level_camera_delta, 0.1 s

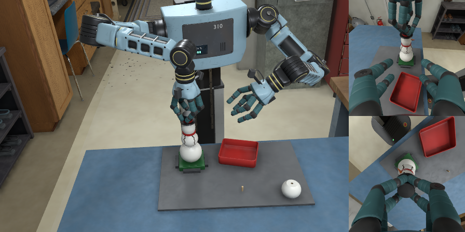R -11 652 984, 0 100 -1, 80 0 -60, 0, tips 20 -5 127, 19 8 128, -19 10 129, -19 -12 130. L 147 650 996, -82 57 -5, -6 0 100, 55, tips 19 36 131, 19 -35 131, -19 -35 131, -19 35 131. Camera 863, -5 55 83, 100 8 0

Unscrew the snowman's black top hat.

R500498501500500500500t498503498i500487493m500485492r500518491 L500500500500500500501t500500500i500500500m500500500r500500500
